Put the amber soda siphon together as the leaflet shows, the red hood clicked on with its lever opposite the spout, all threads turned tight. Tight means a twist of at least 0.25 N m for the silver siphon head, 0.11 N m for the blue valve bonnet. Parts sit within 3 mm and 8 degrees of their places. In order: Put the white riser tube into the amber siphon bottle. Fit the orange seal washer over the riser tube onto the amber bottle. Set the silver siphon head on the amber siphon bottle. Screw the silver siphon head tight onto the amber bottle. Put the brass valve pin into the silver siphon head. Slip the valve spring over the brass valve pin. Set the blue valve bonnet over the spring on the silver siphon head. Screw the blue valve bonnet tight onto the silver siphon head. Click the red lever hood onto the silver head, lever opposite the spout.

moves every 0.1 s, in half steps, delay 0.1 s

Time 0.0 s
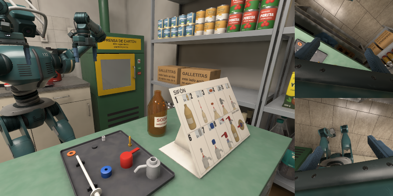C517 R357515409501600501451501413110e298473365 L414515466500600500548500588110e412471541

hold
B503501500
B510504501
B521508502
B532512503
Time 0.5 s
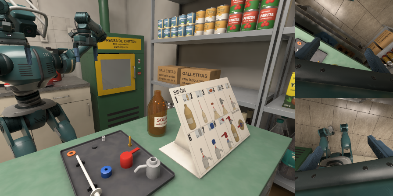C517 R361515408501600501452501412110e303473364 L418515466500600500548500588110e416471540

B541515503
B548518504
B554521505
B559523506
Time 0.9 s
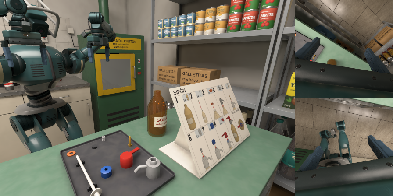C517 R384515406501600501453501412110e326473361 L440515464500600500547500588110e437471538

B561523505
B562523505
B561524505
B557522505
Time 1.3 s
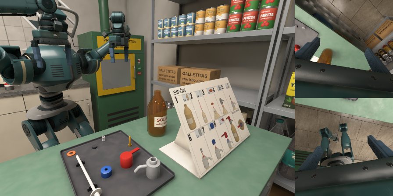C517 R414515402500600501454501411110e356473357 L469515462500600500546500589110e464471536

B553521505
B548518505
B539515504
B530511502
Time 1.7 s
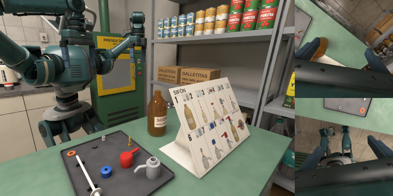C517 R438515401500600501455501410110e380473355 L492515461500600500544500590110e486471535

B520507501
B509503501
hold
hold
